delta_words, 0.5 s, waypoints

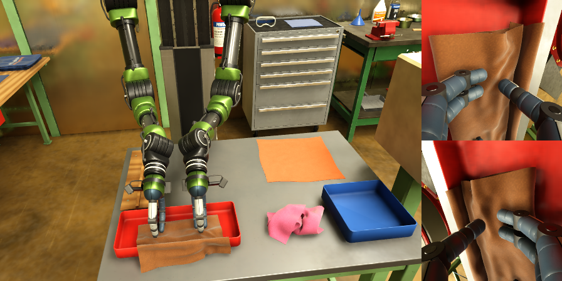R -177 670 595, 0 87 -50, 0 50 87, 14, tips 0 -16 146, 12 15 147, -12 15 146. L -55 672 608, 4 88 -46, 7 -47 -88, 15, tips 0 17 145, 12 -14 146, -12 -17 147. Base. Camera 1560, -2 54 84, 100 4 0

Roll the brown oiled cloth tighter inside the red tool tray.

R left 1 down 2 away 11 tipaway 2 open 1t500500500i500502500m500500500 L left 2 down 1 away 12 tipaway 2 open 1t500500500i500499500m500501500 B500500500
